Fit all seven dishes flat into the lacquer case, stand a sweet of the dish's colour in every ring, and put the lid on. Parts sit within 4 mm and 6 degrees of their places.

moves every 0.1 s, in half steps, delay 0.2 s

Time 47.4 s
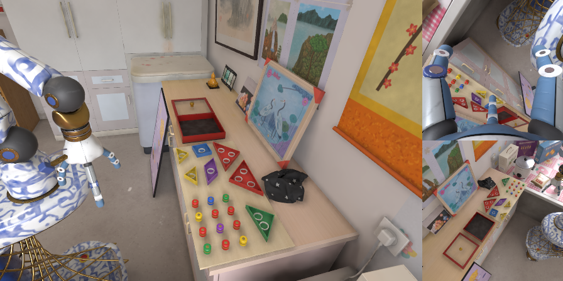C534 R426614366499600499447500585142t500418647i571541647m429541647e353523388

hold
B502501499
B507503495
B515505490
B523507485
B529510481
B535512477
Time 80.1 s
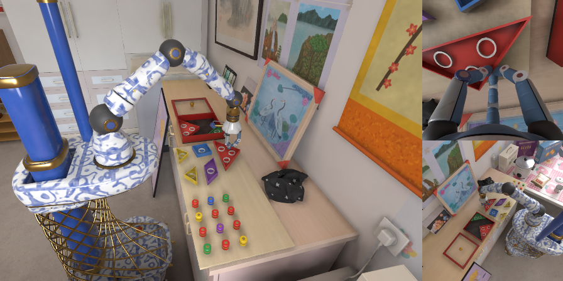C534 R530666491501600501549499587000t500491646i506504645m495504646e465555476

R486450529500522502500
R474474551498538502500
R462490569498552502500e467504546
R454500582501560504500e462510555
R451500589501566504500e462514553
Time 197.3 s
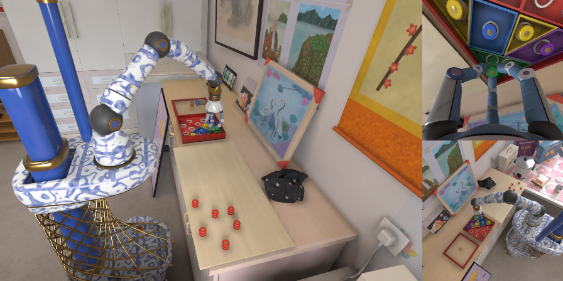C534 R509660523501600496570502571019t500482646i515509646m485508646e451553489

R502516498
R502522498
R500526498
R500524498
R500520500
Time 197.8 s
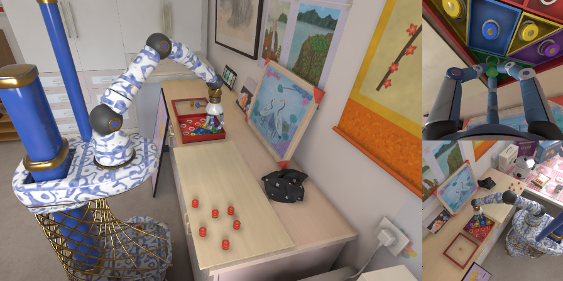C534 R510664523501600496570502571019t500482646i515509646m485508646e452555490

R500512500
R500506500
Ri487492493m513492493
hold
hold
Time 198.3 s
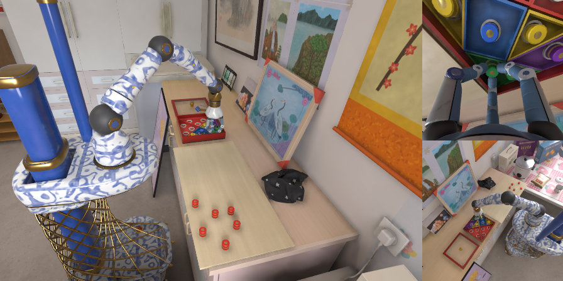C534 R510668523501600496570502571019t500482646i515509646m485508646e453557491

Rt500505498i493496497m507496497
Rt500501500i499500500m501500500
Rt500499500i501501500m499501500
Rt500498500i501501500m499501500
Rt500498499i502501499m498501499
Rt500497500
Rt500497500i502501500m497501500
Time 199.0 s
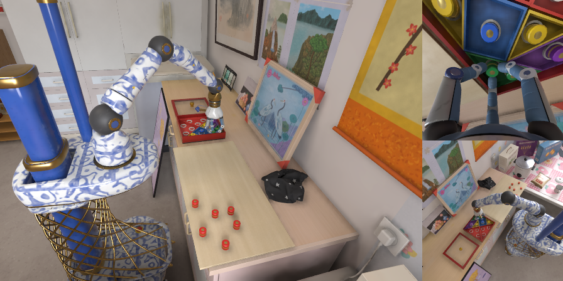C534 R510668523501600496570502571024t500479646i517510647m483510647e453557491

Rt500499500i503502500m497502500
R500494500t500499500
R500482500
R500470500
R500460500
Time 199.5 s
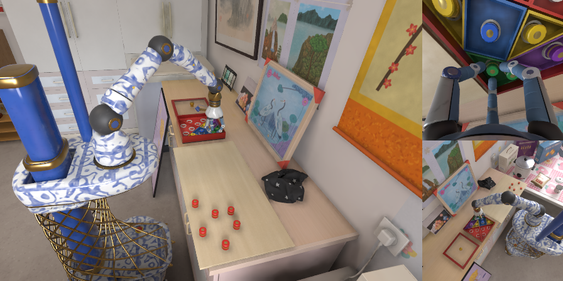C534 R510667523501600496570502571031t500477646i520512646m480512646e453556490

R498466490
R496482474500496500500
R491496447500492502500
R488498415500490502500e492464461
R484498385500488500500
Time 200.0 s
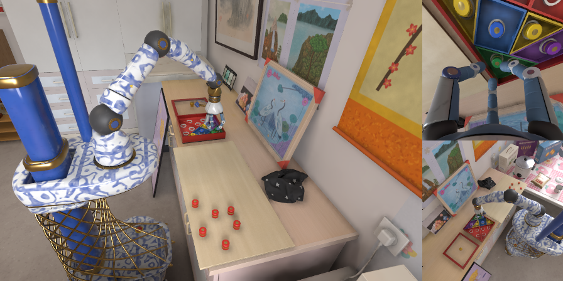C534 R509660517501600497568502573031t500476646i521512646m480512646e451550485

R481498367500484500500
R480500363500482502500
R480500361498482502500
R480500359498484502500
R480498361500484502500
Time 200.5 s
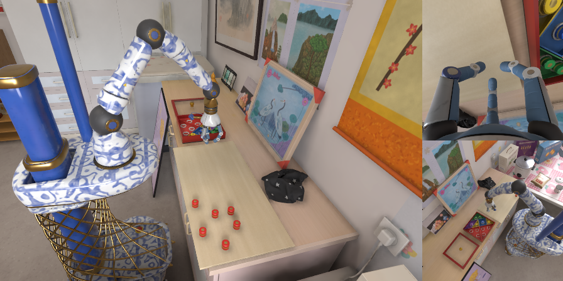C534 R504660483501600498557501582031t500476646i521512646m479512646e449539468

R482498361500482502500
R482500359498482500500
R480500359498484500500
R480500359498484502500e501492441
R480502359500482502500e505496442
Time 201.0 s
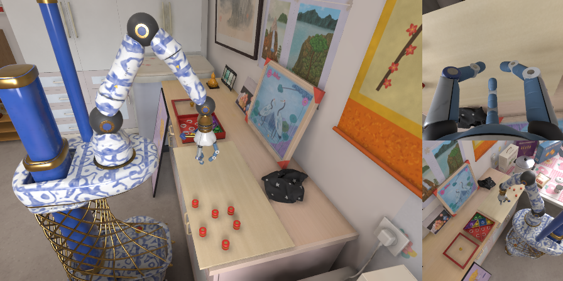C534 R498660446501600499543500590031t500476646i521512646m479512646e448533448

R482506361500482500500
R483510367498484500500
R485512379498486500500
R487510407498488500500
R492510440498492500500
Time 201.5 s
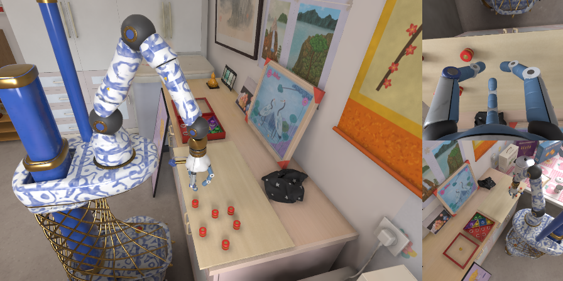C534 R493662410500600501529499596031t500476646i521512646m479512646e450533431

R495508468
hold
R500500498
hold
hold
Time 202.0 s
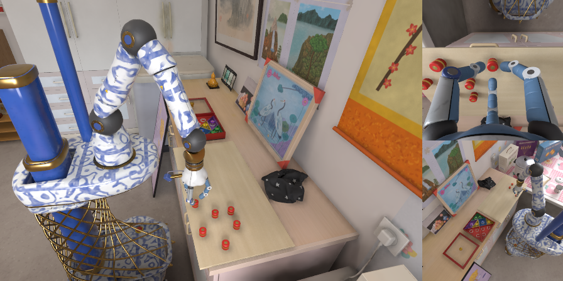C534 R491664401500600500525500597031t500476646i521512646m479512646e452535427

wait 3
R502500500
R502502500
R500510500
R500518500
R500522500
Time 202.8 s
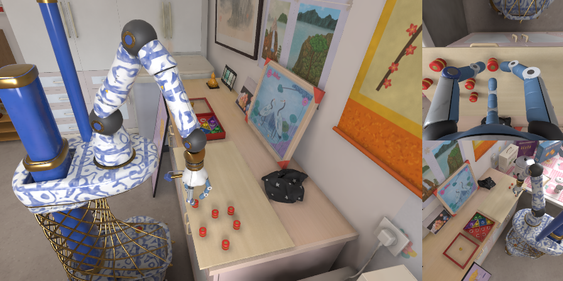C534 R492665401500600500525500597031t500476646i521512646m479512646e452535427

R500524500
R500518500
R500510500
hold
hold
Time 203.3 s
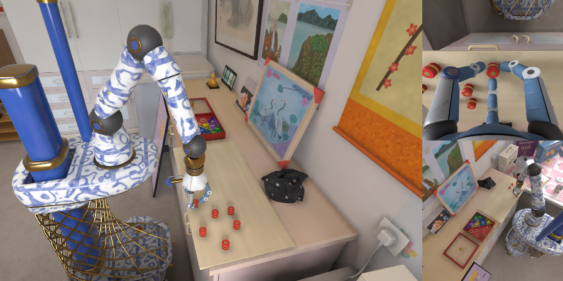C534 R492670401500600500525500597031t500476646i521512646m479512646e456538425

hold
Rt500504500i496498500m504498500
hold
Rt500504500i496498500
Rt500504500i496497500m504498500
Rt500504500i496497500m504498500
Rt500501500i499499500m501500500
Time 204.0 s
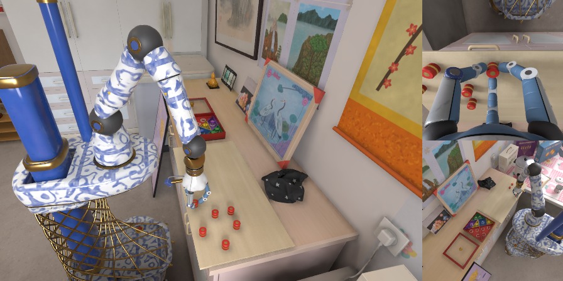C534 R492670401500600500525500597023t500481646i517510647m483510646e456538425

Rt500504498i494497497m505497497
Rt500508496i489494494m510494494
Rt500510495i486492492m513492492
hold
R500494500m512493494
R500486500
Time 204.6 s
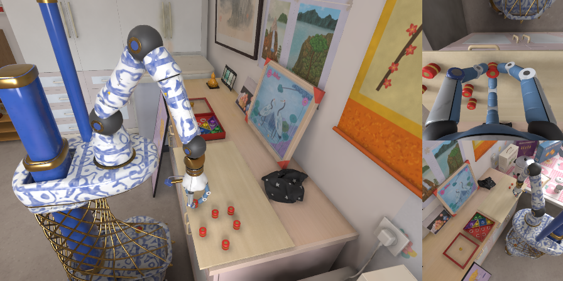C534 R492670401500600500525500597019t500482646i515509646m484509646e456538425

R500468500
R500446500
R498442511
R496458523
R492478550
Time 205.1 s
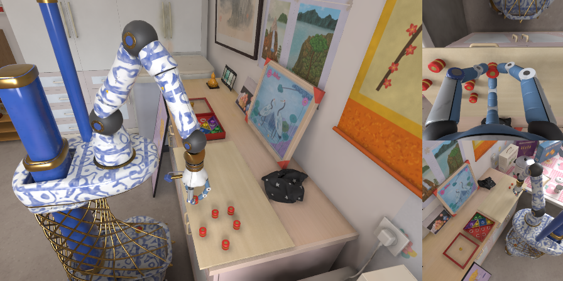C534 R492661401500600500525500597019t500482646i515509646m484509646e448533428

R487490581
R481496606502498502500
R477500623
R474500630
R475500634500500502500
